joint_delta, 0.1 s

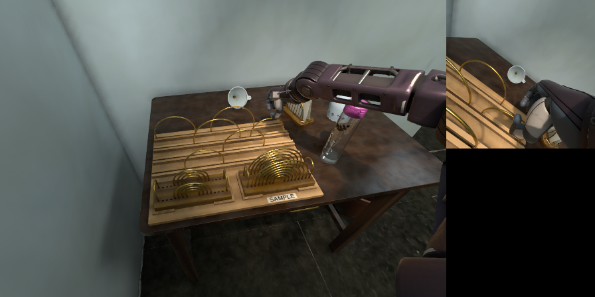R joints 108 53 -121 86 79 -37 45, 619 -268 855, 9 13 -99, 100 -2 9, 8, tips 15 24 91, 15 55 92, 5 36 62, -8 34 55, -18 33 50. Torso joints 521. Base. Head -12 46. Camera 130 -19 1244, 68 -14 -72, -20 -98 0

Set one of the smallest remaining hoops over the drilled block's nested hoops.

R486497499494487512507499t500500500i500500500m500500500r500500500l500500500 B500500500 E500500
